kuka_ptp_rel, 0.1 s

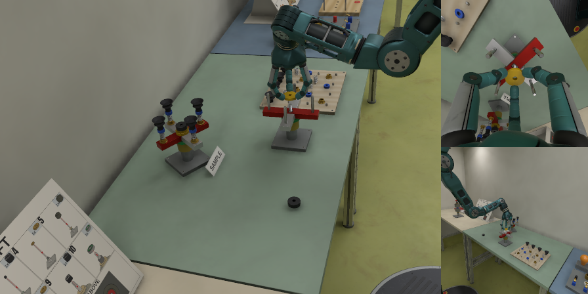R joints -23 22 87 -37 -91 -118, 515 115 163, 0 0 -100, -71 71 0, 32, tips 0 -23 152, 21 12 152, -22 13 152. Torso joints 813. Base. Camera -313 989 877, 65 -48 -59, -66 -74 -12

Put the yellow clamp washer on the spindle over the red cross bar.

PTP_REL {A1 -0.01, A2 -0.17, A3 -1.54, A4 -0.03, A5 1.37, A6 1.03}
GRIP(17.8)
